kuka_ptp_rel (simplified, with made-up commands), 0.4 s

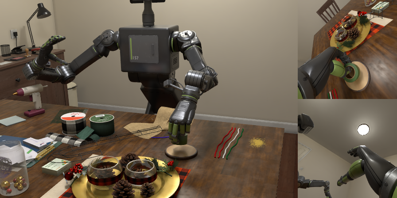R joints 29 48 -10 86 -5 76 103, 431 -256 321, 0 100 1, 1 -1 100, 96, tips 15 -12 123, 21 106 124, 4 106 125, -13 107 122, -28 104 102. L joints 59 30 -21 52 45 -72 -9, 673 360 66, -2 -7 -100, -99 11 1, 5, tips 15 -36 123, 24 -56 125, 6 -57 124, -10 -42 56, -22 -42 51. Torso joints 319. Camera 1802 731 580, -88 -37 -29, -38 93 -3

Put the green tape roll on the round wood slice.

L: PTP_REL {A1 -1.55, A2 -0.03, A3 0.41, A4 -1.55, A5 0.39, A6 2.40, A7 -1.65}
L: GRIP(0.0)
